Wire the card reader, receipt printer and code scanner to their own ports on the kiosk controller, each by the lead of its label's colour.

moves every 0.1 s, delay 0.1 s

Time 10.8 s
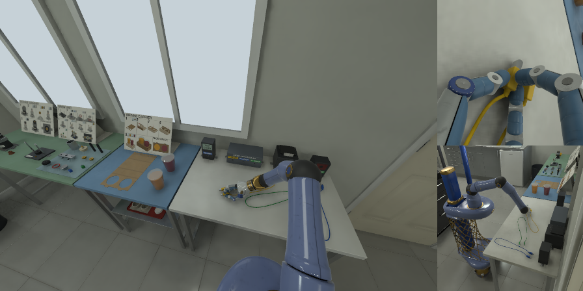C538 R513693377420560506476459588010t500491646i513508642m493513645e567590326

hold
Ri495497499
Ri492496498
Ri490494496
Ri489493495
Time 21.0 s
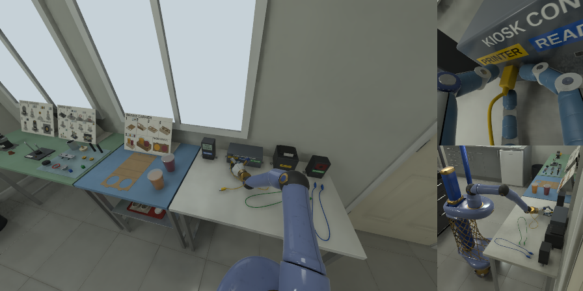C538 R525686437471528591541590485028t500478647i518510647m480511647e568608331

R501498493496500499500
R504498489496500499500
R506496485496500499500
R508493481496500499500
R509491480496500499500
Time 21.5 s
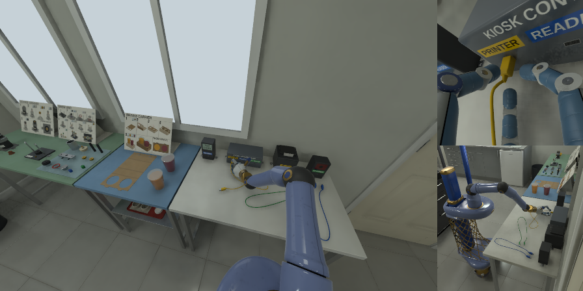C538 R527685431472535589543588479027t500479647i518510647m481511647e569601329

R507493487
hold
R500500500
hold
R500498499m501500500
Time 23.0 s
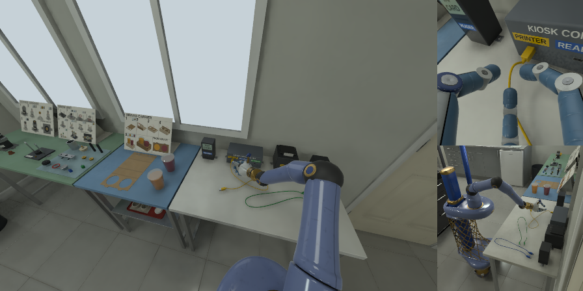C538 R528673418453542578573568507026t500479647i519510647m482510647e577586320

R499498491505485490500i499500500
R498498491505484490500
R498498490505484490500
R498499490506484490500
R498499491506485491500
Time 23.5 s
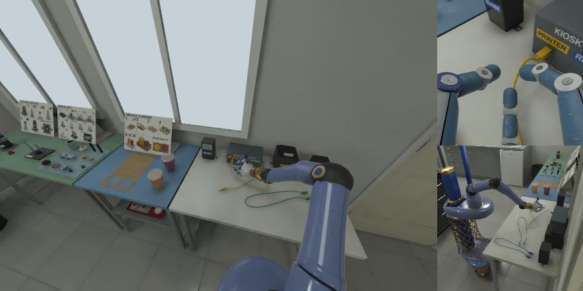C538 R527672413441546567579551534026t500479647i518510647m482510647e582585318

R498499491507485491500
R498500491507485491500
R499501491507485492500
R498500491507484492500
R498500491507484492500
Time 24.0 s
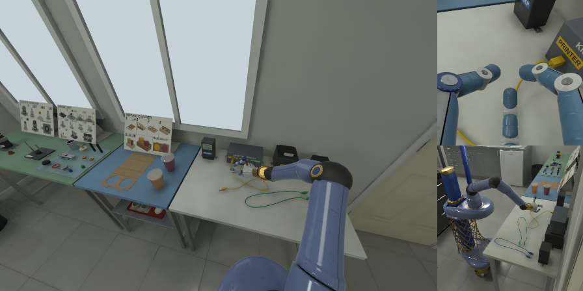C538 R526672408432548555572532561026t500479647i518510647m482510647e580584318

R498501491508485492500
R498501491508485492500
R498501491508484493500
R498501491509484493500
R498502491509485494500
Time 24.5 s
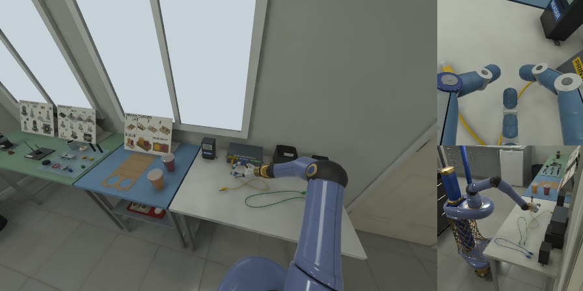C538 R524673403425551542554512583026t500479647i518510647m482510647e578584319

R499502492509485494500
R498502492509485494500
R498502492509485494500
R498503491509484495500
R499504491509484495500
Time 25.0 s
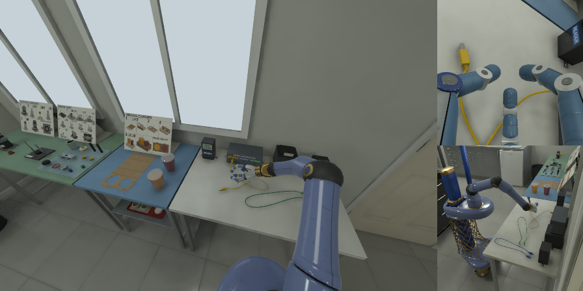C538 R524674398421554529529491595026t500479647i518510647m482510647e577585320

R498504491509484495500
R498504491510484496500
R498505491510484496500
R498506491509485496500e501507503
R498507491509485497500
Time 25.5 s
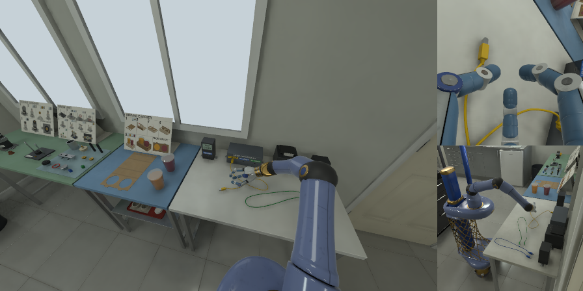C538 R522677393419556515498472596026t500479647i518510647m482510647e575588322

R498509491510485498500
R498515491508486498500
R498518492506489498500
R499513495504494499500
hold
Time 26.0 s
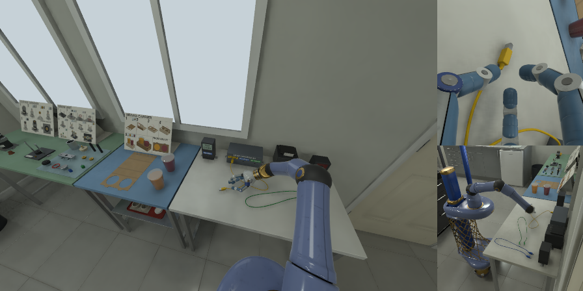C538 R522684388419558503475460588026t500479647i518510647m482510647e575594324

hold
hold
R489501500500500499500
R478503500
R476506501500501499500
R480509500500501499500e494504504
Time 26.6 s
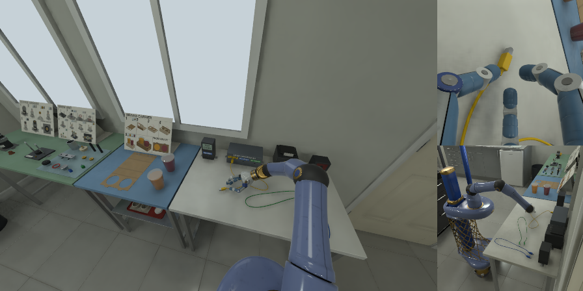C538 R516685388419559503474459587026t500479647i518510647m482510647e572594326

R486510500
R491510500
R495509500
R497508499
hold
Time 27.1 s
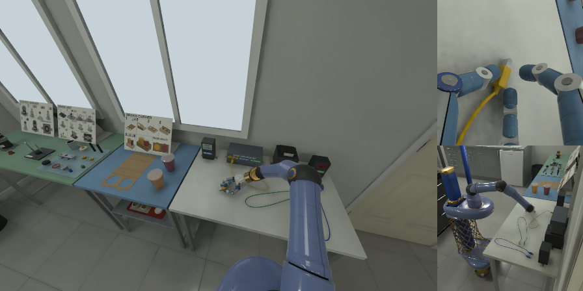C538 R510690388420559504474459587026t500479647i518510647m482510647e571597327

hold
R500500500
hold
Rt500503500i497498500m502499500
R500502500t500505500i495497500m504497500
R500504500t500505500
Rt500502499i496497498m504498498
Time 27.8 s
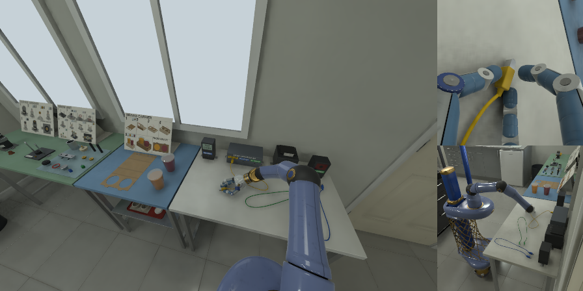C538 R510692388420559504474459587021t500482646i516509647m484510647e571598328

R499502500t500509496i488493493m512492494
R499502500t500512494i483490490m517489490
Rt500512494i485491490m516489490
Ri488493492
Ri489494494m513490492
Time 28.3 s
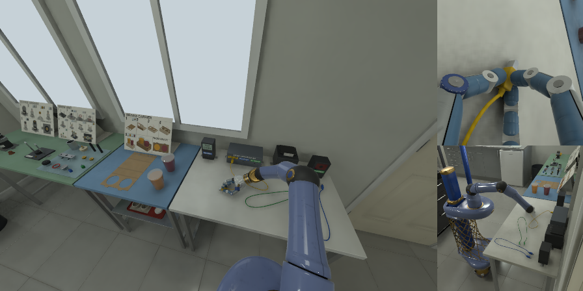C538 R509692388420559504474459587008t500486645i508505643m489508645e570599328

Rt500506501i502501500m509493498
Rt500519492i504502500m518488487
Rt500519492i505503500
Ri505503500m517485486
Rt500515492i502501500m513483488
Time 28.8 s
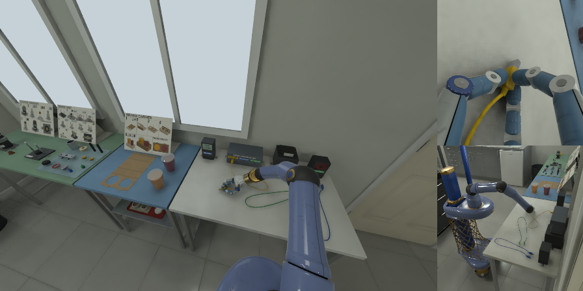C538 R509693388420559504474459587009t500490646i511506643m492512645e571599328

Ri498499499m511482489
Ri494496499m509482490
hold
hold
Ri495496499
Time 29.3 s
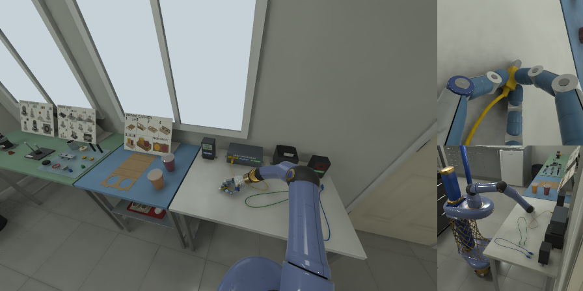C538 R509693388420559504474459587010t500490646i512507644m492512644e570599328

Ri493494498
Ri492492496m512483489
Ri491491494
R500500500i491489492
R500494500i490488491
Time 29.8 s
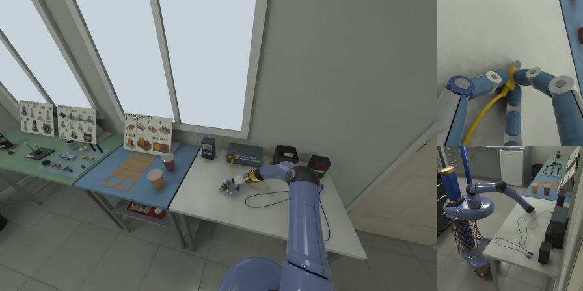C538 R509693388420559504474459587009t500489646i510507645m491511645e571599328

R500486500
R500478500
R500472500e501481493
R500465500e500476490
R501461500e498473489
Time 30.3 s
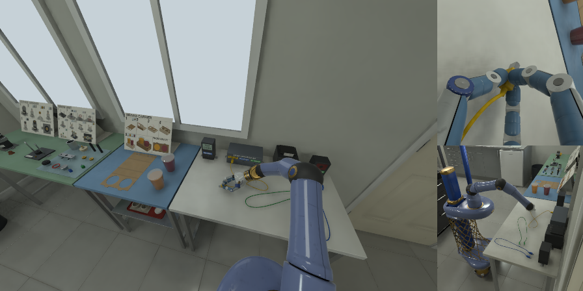C538 R509684388420560504474459587007t500489647i509501642m490510645e570592326

R501463499e497476490
R501470499e498481491
R500483500e499491495
hold
hold
